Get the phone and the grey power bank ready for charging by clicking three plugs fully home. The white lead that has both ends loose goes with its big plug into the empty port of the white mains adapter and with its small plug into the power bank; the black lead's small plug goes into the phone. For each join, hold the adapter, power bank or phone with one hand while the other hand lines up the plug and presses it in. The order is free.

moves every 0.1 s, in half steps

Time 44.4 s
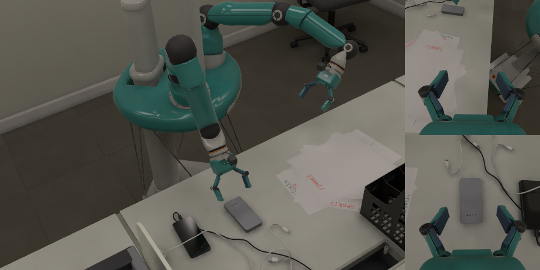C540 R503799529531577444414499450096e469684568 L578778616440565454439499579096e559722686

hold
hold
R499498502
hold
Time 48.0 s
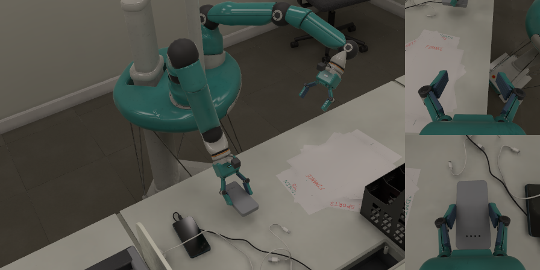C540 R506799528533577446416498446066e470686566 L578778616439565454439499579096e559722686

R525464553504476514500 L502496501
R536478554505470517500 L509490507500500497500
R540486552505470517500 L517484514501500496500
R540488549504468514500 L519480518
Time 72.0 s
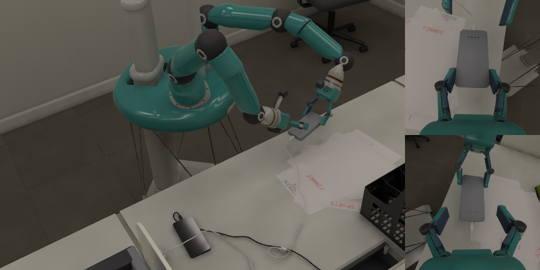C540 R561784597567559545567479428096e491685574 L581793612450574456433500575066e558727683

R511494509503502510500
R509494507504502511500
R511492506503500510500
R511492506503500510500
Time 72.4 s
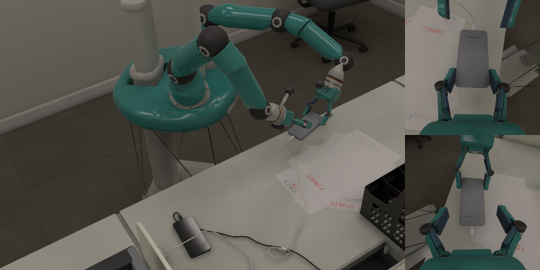C540 R564783599562564546567486427096e493683576 L581793612450574456433500575066e558727683

R509494507503502510500
R508494506504502508500
R508494506504502508500
R508494506501500508500
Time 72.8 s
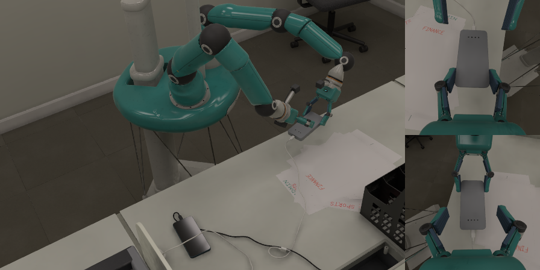C540 R566783600558567547567493426096e495682578 L581793612450574456433500575066e558727683

R508494506501500508500
R509496507504502508500
R512502507504502508500
R511512509502500507500
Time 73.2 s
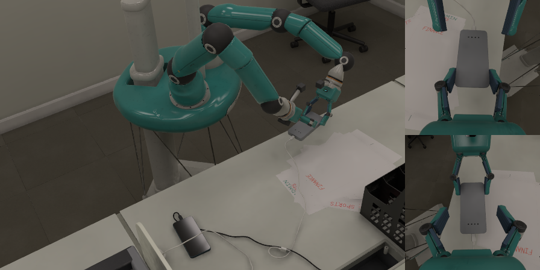C540 R569783602554569548567499426096e497683579 L581793612450574456433500575066e558727683

R511522511
R510528510
R508528509
R507526508
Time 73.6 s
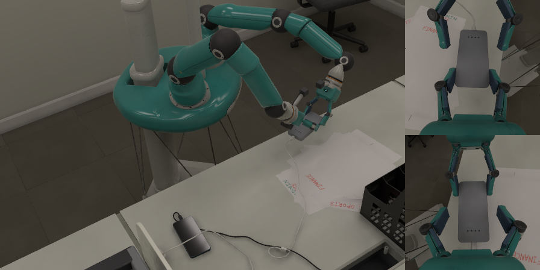C540 R571790604553570548567500426096e502687578 L581793612450574456433500575066e558727683

R507522508
R505512504
hold
R497498500
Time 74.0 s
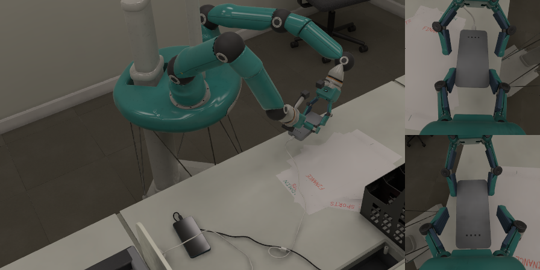C540 R572793605554570548567500426096e505690577 L581793612450574456433500575066e558727683

R497498500500500500460
R498498499500500500460
R500496500500500500460
hold
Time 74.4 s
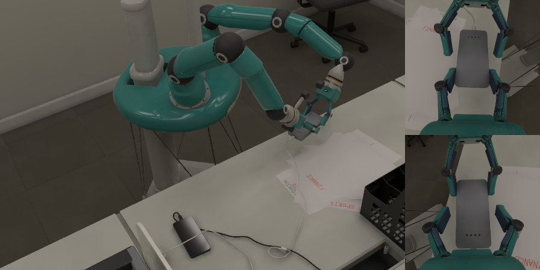C540 R572793605553570548567500426087e505690577 L581793612450574456433500575066e558727683

R499496502500500500463
hold
hold
hold
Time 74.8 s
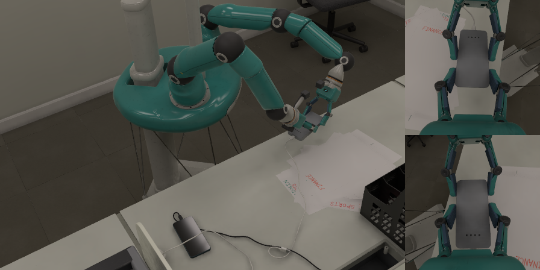C540 R572793605553570548567500426066e505690577 L581793612450574456434500575066e558727683

hold
hold
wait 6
R497500513 L500498513
R497502526 L500500526
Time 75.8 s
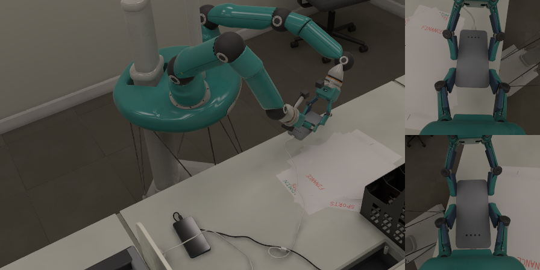C540 R572793606554570548567500426066e505690578 L581793614450574456434500575066e558726683

R500502536 L500500536
R501502541 L501502541
R498504544 L500504546
R499504550 L500504548
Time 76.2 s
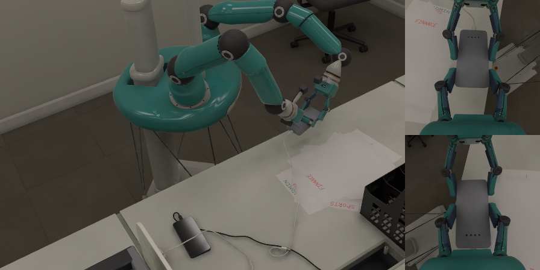C540 R572795615553570548567500426066e508690581 L581795623450574456434500575066e560720690

R500504551 L500504551
R500504551 L500504551
R499504550 L499504550
R498504547 L500504548
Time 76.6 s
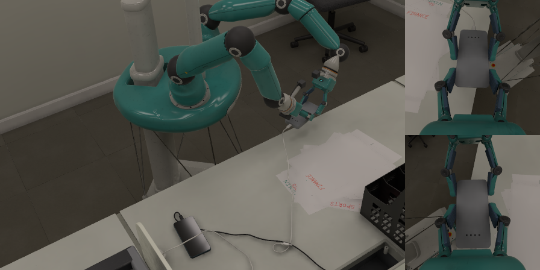C540 R572796627553570548567500426066e513690586 L581796635450574455433500575066e562715698

R500504546 L500502546
R499504543 L499502543
R500502536 L500502536
R499502530 L500500528
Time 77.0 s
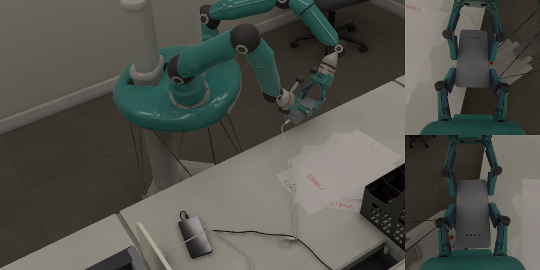C540 R573798635553570548567500426066e518691590 L581798643450574456433500575066e563713704

L499498517
R498498506
hold
hold
